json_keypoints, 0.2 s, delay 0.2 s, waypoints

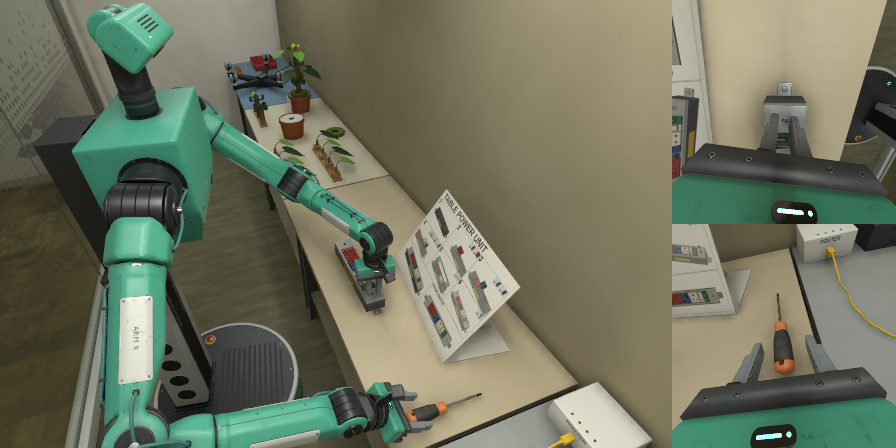R 579 -516 59, 82 13 -56, 17 -99 1, 60. L 564 -146 59, -2 0 -100, -100 -1 2, 16. Base. Camera 362 -911 942, 10 78 -62, 99 -16 -4
{"right": {"points": [481.1, -532.3, 125.3, 572.9, -476.8, 58.2, 586.1, -555.6, 58.8]}, "left": {"points": [565.7, -146.0, 179.2, 545.9, -146.5, 59.5, 581.8, -146.3, 58.9]}, "base": [0.0, 0.0, 0.000]}

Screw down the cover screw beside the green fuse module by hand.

{"right": {"points": [481.6, -533.8, 125.3, 572.3, -476.7, 58.2, 586.5, -555.4, 58.1]}, "left": {"points": [566.1, -146.6, 179.2, 554.2, -140.5, 59.4, 574.0, -152.2, 59.0]}}
